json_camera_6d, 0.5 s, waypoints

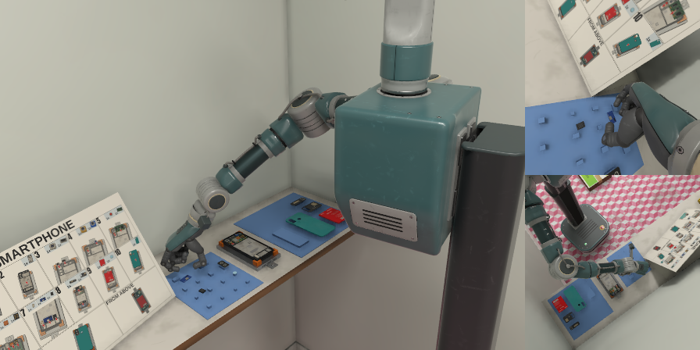R -198 251 1256, 15 93 34, -99 16 1, 21, tips 16 21 106, 17 70 107, 6 43 74, -10 40 66, -21 39 59. Base. Camera 1630, -5 -91 -41
{"arm": {"position": [-0.198, 0.251, 1.256], "rotation": [0.048, 0.341, -0.939, -0.987, 0.161, 0.008], "gripper": 0.021, "thumb": [0.016, 0.021, 0.106], "index": [0.017, 0.070, 0.107], "middle": [0.006, 0.043, 0.074], "ring": [-0.010, 0.040, 0.066], "little": [-0.021, 0.039, 0.059]}, "base": [0.000, 0.000, 0.000]}

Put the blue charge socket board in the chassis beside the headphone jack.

{"arm": {"position": [-0.209, 0.255, 1.278], "rotation": [0.538, 0.222, -0.813, -0.830, 0.304, -0.467], "gripper": 0.019, "thumb": [0.017, 0.022, 0.107], "index": [0.017, 0.071, 0.107], "middle": [0.006, 0.044, 0.075], "ring": [-0.010, 0.040, 0.066], "little": [-0.021, 0.039, 0.060]}, "base": [0.000, 0.000, 0.000]}
